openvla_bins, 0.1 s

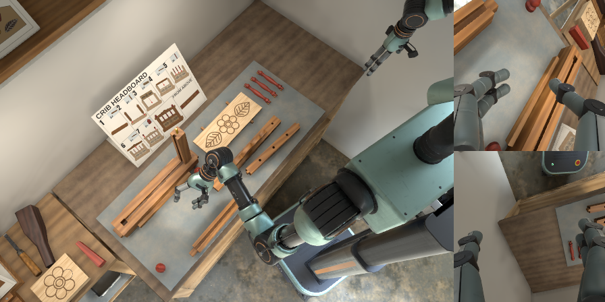R 549 -319 1281, 0 36 93, -83 52 -20, 126, tips 0 -75 146, 12 74 147, -12 74 147. L -145 180 1305, -51 66 54, -85 -29 -44, 53, tips 0 36 145, 12 -34 146, -12 -34 147. Base. Camera 1415, 0 -36 -93

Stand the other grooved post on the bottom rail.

128 128 128 128 128 128 255 128 128 128 128 128 128 128 128 128 141 136 131 111 140 137 108 128 128 128 128 128 128 128 128 128 128 128 128
